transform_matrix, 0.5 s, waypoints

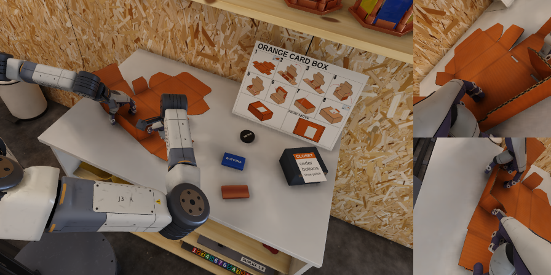R 509 -120 47, -6 -34 -94, 18 92 -34, 63, tips 16 15 107, 25 144 95, 6 44 74, -10 40 66, -21 39 60. L 505 123 19, -6 0 -100, -100 -2 6, 71, tips 15 -3 124, 23 -90 125, 6 -88 124, -10 -40 65, -21 -39 59. Base. Camera 124 -576 823, 52 38 -77, 67 -74 8
right matrix: -0.981 0.184 -0.064 0.509 0.195 0.920 -0.339 -0.120 -0.004 -0.345 -0.939 0.047; gripper: 0.063; thumb: 0.016 0.015 0.107; index: 0.025 0.144 0.095; middle: 0.006 0.044 0.074; ring: -0.010 0.040 0.066; little: -0.021 0.039 0.060
left matrix: 0.025 -0.998 -0.063 0.505 -1.000 -0.025 -0.004 0.123 0.002 0.063 -0.998 0.019; gripper: 0.071; thumb: 0.015 -0.003 0.124; index: 0.023 -0.090 0.125; middle: 0.006 -0.088 0.124; ring: -0.010 -0.040 0.065; little: -0.021 -0.039 0.059
base: 0.000 0.000 0.000

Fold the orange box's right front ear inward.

right matrix: -0.980 0.188 -0.063 0.501 0.198 0.920 -0.338 -0.066 -0.006 -0.344 -0.939 0.038; gripper: 0.062; thumb: 0.015 0.016 0.107; index: 0.030 0.141 0.100; little: -0.021 0.040 0.059
left matrix: 0.024 -0.995 -0.101 0.502 -1.000 -0.025 0.001 0.124 -0.003 0.101 -0.995 0.009; index: 0.024 -0.092 0.125; middle: 0.006 -0.086 0.125
